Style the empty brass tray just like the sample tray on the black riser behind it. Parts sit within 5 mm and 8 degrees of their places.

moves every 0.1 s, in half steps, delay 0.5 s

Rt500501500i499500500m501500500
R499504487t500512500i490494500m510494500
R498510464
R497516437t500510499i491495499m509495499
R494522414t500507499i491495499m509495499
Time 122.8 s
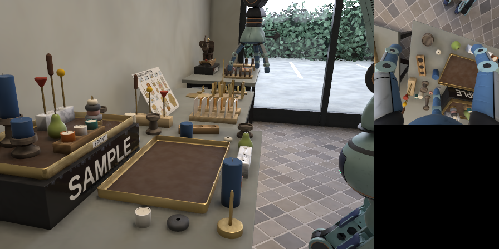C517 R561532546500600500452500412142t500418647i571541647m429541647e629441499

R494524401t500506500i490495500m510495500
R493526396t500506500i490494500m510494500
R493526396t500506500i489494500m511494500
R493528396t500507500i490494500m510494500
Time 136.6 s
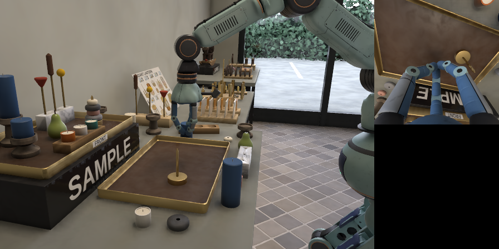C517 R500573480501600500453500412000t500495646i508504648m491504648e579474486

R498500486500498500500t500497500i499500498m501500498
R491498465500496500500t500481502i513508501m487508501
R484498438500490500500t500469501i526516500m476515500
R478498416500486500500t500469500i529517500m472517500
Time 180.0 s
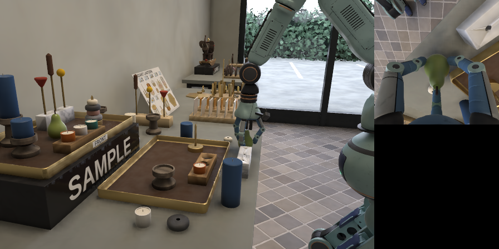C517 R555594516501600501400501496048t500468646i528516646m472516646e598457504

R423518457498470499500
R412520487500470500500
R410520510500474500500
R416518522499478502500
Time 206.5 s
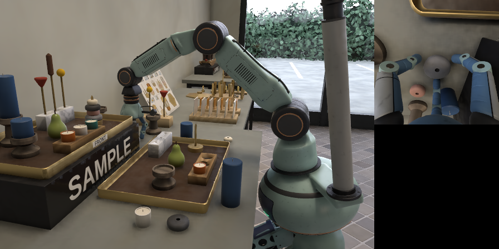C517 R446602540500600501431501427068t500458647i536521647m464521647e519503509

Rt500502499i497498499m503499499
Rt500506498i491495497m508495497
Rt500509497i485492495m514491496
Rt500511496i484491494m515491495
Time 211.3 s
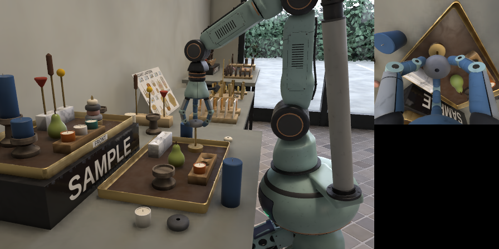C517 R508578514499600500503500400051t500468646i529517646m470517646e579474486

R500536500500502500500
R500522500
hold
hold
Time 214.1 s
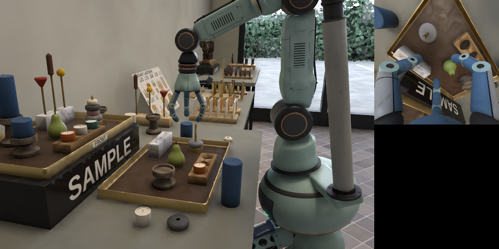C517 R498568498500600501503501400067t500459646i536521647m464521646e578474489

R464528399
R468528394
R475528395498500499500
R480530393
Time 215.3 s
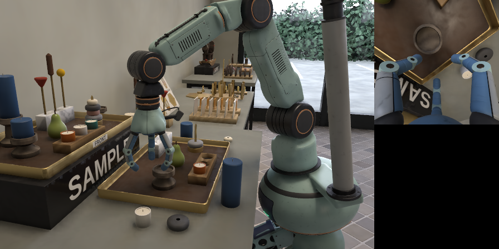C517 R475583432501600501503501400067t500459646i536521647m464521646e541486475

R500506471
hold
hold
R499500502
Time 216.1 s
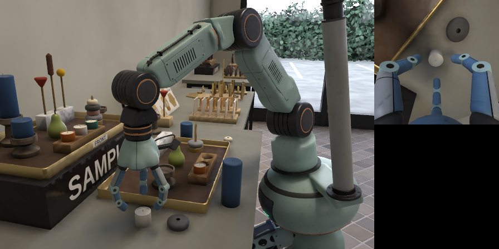C517 R473590402501600501503501400067t500459646i536521647m464521646e532498458

R502542505502500501500
R500546504t500504500i496498500
R501534503t500503500i496497500m504498500
R500518500i496497500m504498500
R500506500t500499500i499499500m501500500
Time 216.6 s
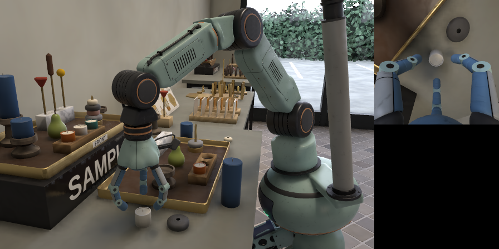C517 R473590402501600500503500400067t500459646i536521647m464521646e532498458

Rt500503500i495498499m504497499
Rt500501500i498499500m502499500
Rt500503499i495498499m504498499
Rt500504500i496498500m503498500
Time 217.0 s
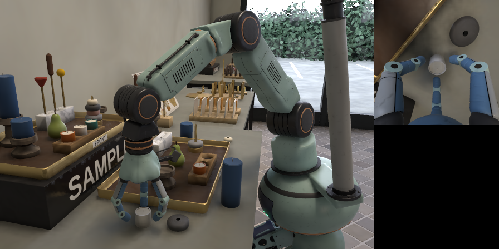C517 R473598403501600501503501400055t500466646i532518647m468518646e530500457

Rm503498501
Rt500503501i497498501m503498501
Rt500504501i497498501m503498501
Rt500504500i496498500m504498500
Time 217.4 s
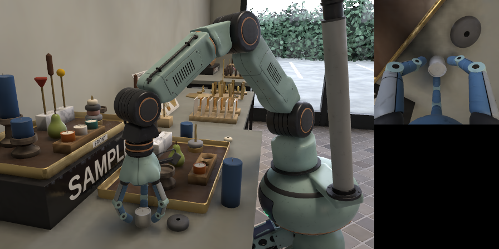C517 R473599403500600501503501400047t500469646i528516646m472516646e530500457

Rt500505500i495497500m505497500
Rt500501500i499499500m505497500
Rt500503499i496497498m504498498
Rt500508497i490494495m509495495
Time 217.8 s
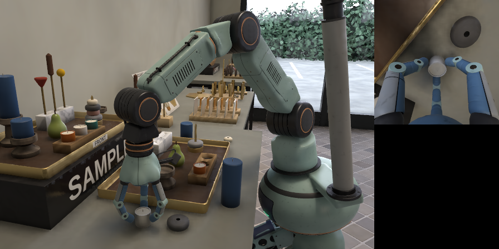C517 R473599403500600501503501400040t500472646i524514646m475514647e530500457

Rt500509496i489494495m510495495
Rm509495496
hold
Rt500507497
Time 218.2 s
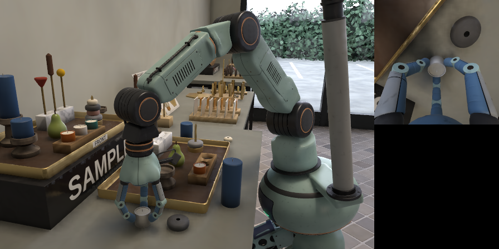C517 R473599403500600501503501400034t500475647i522513647m478512648e530500457

hold
R500496500
R501476503
R505454509
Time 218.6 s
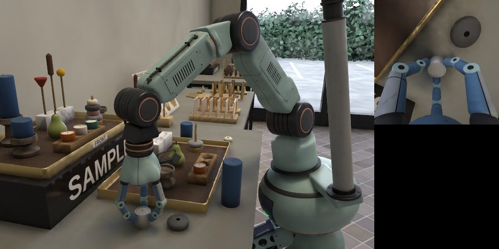C517 R473599403500600501503501400032t500476646i521512647m479512646e530500457

R517438530
R532432551
R543444571
R550460584t500508497i489493495m510494496
R554474590t500510496i488492494m512493494
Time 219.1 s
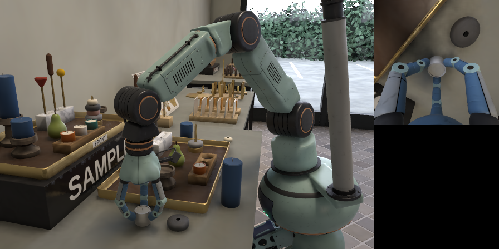C517 R473597403500600501503501400032t500476646i521512646m479512646e531499457

R555480592t500511496i486491493m513492494
R555484592
R555484594
R555484592
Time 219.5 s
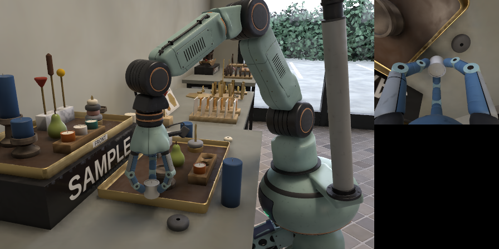C517 R479584413500600501503501400032t500476646i521512646m479512646e539490467

R556484591
R555490592
R553498592
R550520585
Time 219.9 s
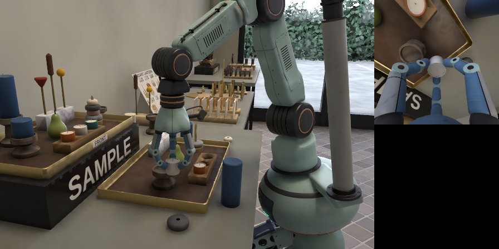C517 R491579433500600500503500400031t500476646i521512646m479512646e553480482

R542542569
R525550542
R510544517
R500526504501502498500
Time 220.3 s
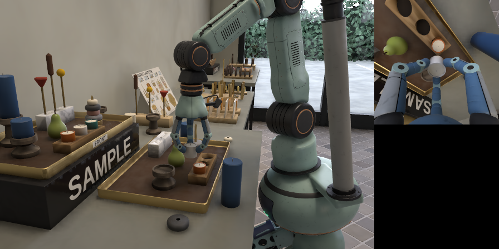C517 R503577453500600500503500400031t500476646i521512646m479512646e569475493

R500508500
hold
R500500500
hold
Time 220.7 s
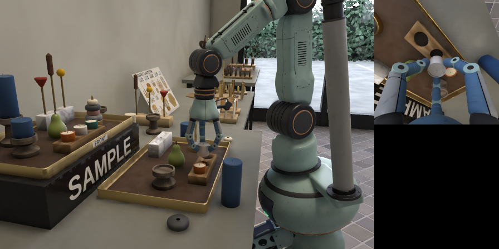C517 R512584467500600500503500400031t500476646i521512646m479512646e579474496

hold
hold
R501508498503500499500
R501516498
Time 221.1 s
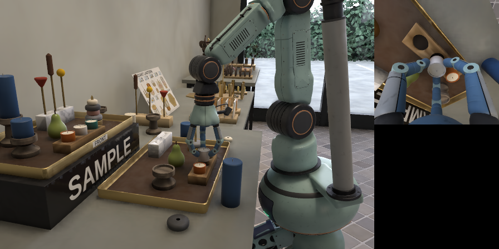C517 R512587468501600501502501400031t500476646i521512646m479512646e577474495

R501518498
R500516500
R500518500
R500520500
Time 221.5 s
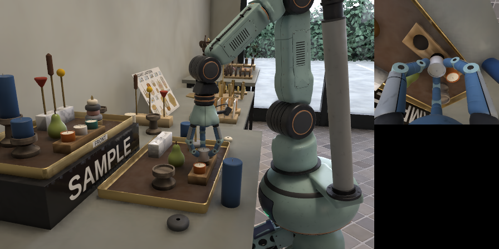C517 R512587468501600501502501400031t500476646i521512646m479512646e577474495

R500514500
hold
hold
Rt500506498i493496497m506496497
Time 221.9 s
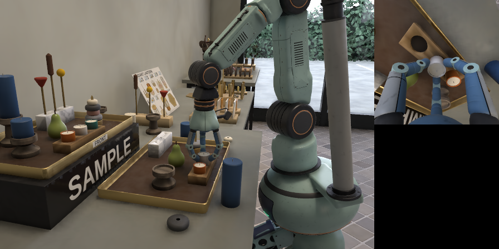C517 R512591468502600502502502400031t500476646i521512646m479512646e574474494

Rt500500499i499500500m501500500
Rt500498500i502501500m498501500
Rt500496500i504502500m497502500
Rt500495500i505502500m495503500
Rt500495500i504502500
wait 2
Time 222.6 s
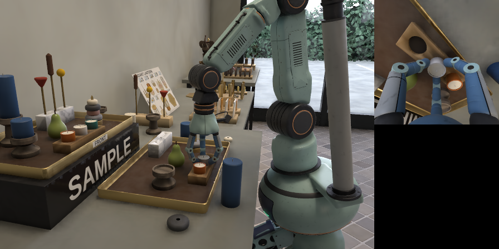C517 R512593468501600502502502400033t500476646i521512646m479512646e572475493

hold
hold
R500478500t500495500i504503500m496502500
R498452504
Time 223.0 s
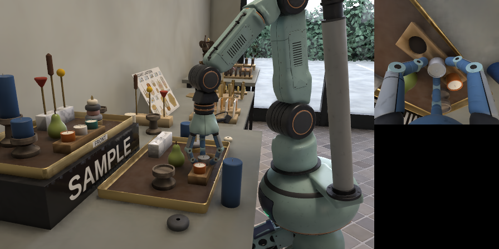C517 R512593468502600502502502400043t500470646i526514646m474515646e572475493

R489434519m497502500
R479430539
R464444561
R455464581
R451482592
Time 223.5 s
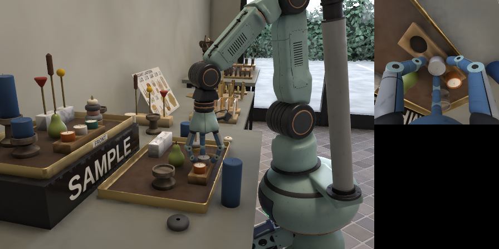C517 R512590468502600502502502400050t500467646i528516646m472516646e573474494

R448492593
R447498595
R446500592502498501500
R444500591
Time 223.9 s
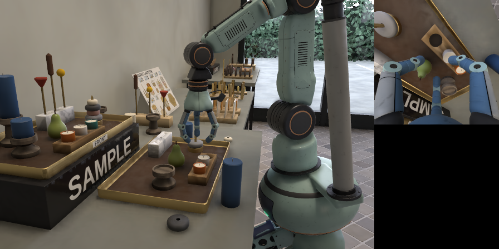C517 R507577478501600501502501400055t500464646i531518647m470517646e581474495

R441502590
R435502587
R430502583
R428502579501500503500
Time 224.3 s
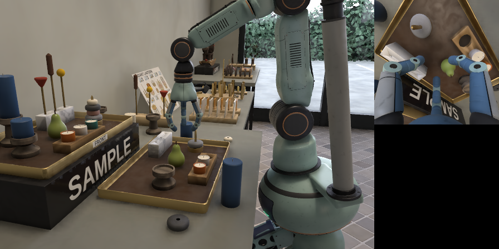C517 R496575498502600501502501400055t500464646i531518647m470517646e574474490

R425500576
R421500574
R417502568
R414502565
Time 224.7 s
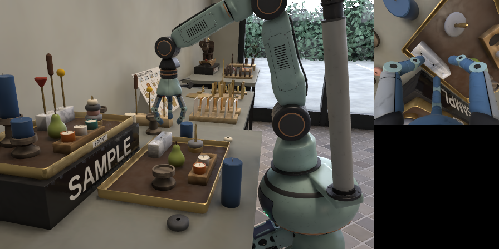C517 R482575517502600501503501400055t500464646i531518647m470518646e560477492

R413502562
R412506560
R414512556
R416526557
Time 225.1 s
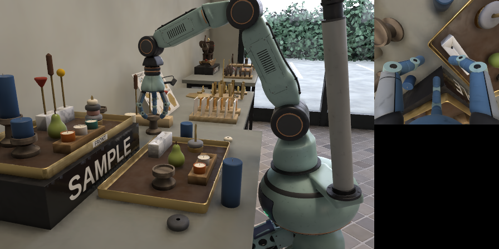C517 R466574533501600501503501400055t500464646i531518647m470518646e543484499

R422540553
R435560543
R451572531
R470566517
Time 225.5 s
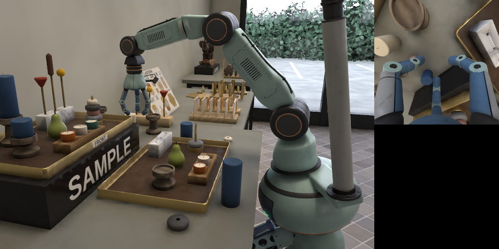C517 R447575546502600501503501400055t500464646i531518647m470518646e526496509

R486548507
R497524501
R500508500499500502500
hold
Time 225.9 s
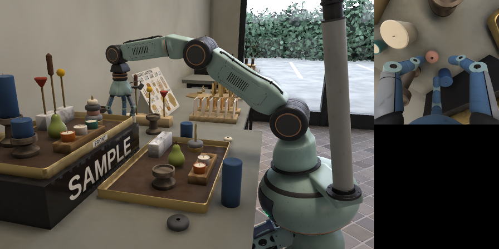C517 R432585557502600501503501400055t500464646i531518647m470518646e511516519

hold
hold
hold
hold
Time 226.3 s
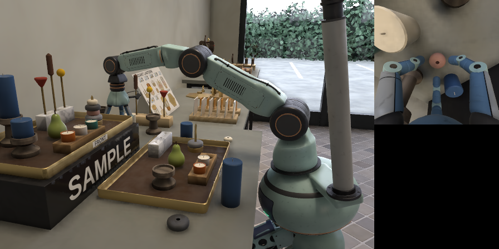C517 R429594558501600501503501400055t500464646i531518647m470518646e507524521

R499518497
R497538497
R497540497
R500532500
R502518501
hold
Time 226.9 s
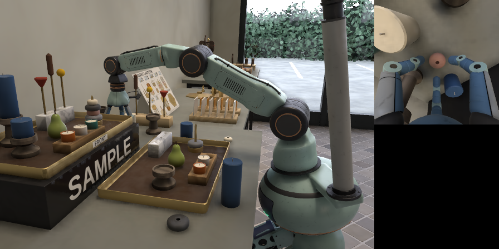C517 R429594558501600501503501400055t500464646i531518647m470518646e507524521

hold
Rt500504500i496497500m504498500
hold
Rt500504500i496497500m504498500
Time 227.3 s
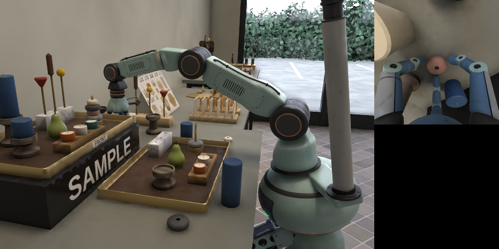C517 R429602558501600501503501400055t500464646i531518647m470518646e506525521

Rt500504500i496498500m504498500
Rt500504500i496498500m504498500
Rt500504500i496498500m504497500
Rt500504500i500501500m499500500
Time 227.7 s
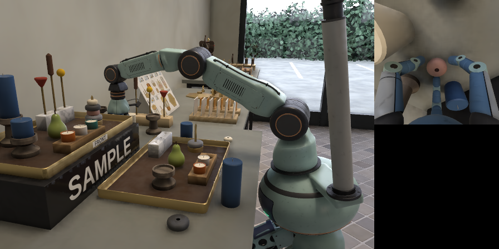C517 R429602558501600501503501400051t500466646i529517647m471517646e506525521

Rt500501500i497499499m503499499
Rt500505498i492495497m509495497
Rt500508497i486491495m514492495
Rt500510496i485491494m515491494
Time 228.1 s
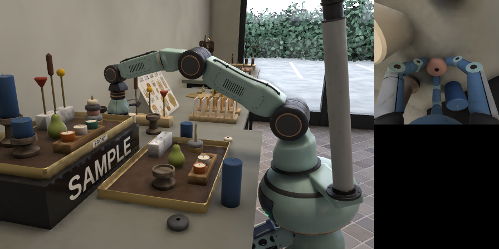C517 R429602558501600501503501400042t500471646i525514647m475515647e506525521

Ri486493494m514492494
hold
hold
R503478497m515493494
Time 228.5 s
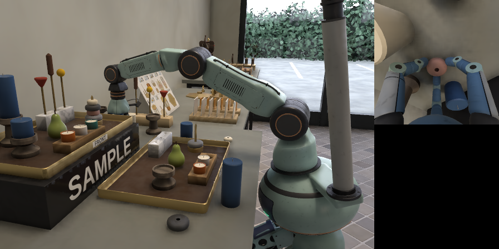C517 R429602558501600501503501400040t500472646i524514647m475514647e506525521

R512454492
R538444478
R565446463
R581452455
